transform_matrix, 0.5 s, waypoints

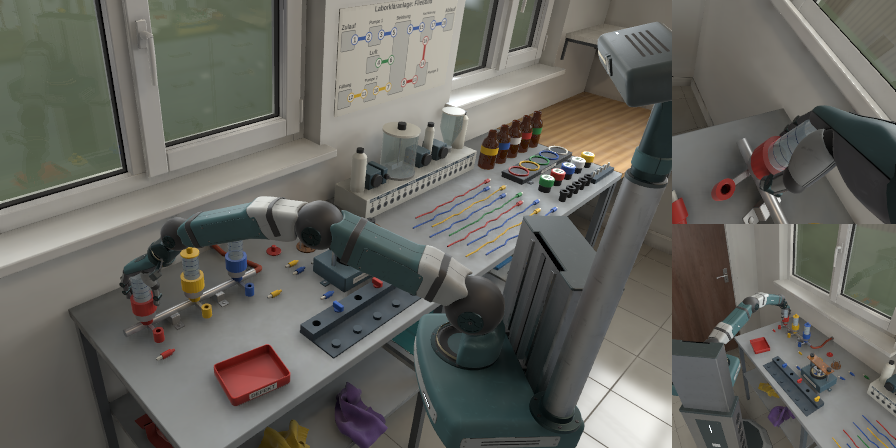R 782 -291 118, 0 1 -100, 91 -41 0, 62, tips 15 8 124, 21 85 126, 4 86 125. Base. Camera 420 813 1025, -8 -85 -53, -100 7 5
matrix: 0.409 0.912 0.002 0.782 0.912 -0.409 0.014 -0.291 0.014 -0.004 -1.000 0.118; gripper: 0.062; thumb: 0.015 0.008 0.124; index: 0.021 0.085 0.126; middle: 0.004 0.086 0.125
base: 0.000 0.000 0.000

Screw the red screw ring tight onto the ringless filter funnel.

matrix: 0.418 0.907 -0.052 0.761 0.909 -0.417 0.024 -0.307 0.000 -0.057 -0.998 0.122; gripper: 0.061; index: 0.021 0.084 0.125; middle: 0.004 0.085 0.125
base: 0.000 0.000 0.001
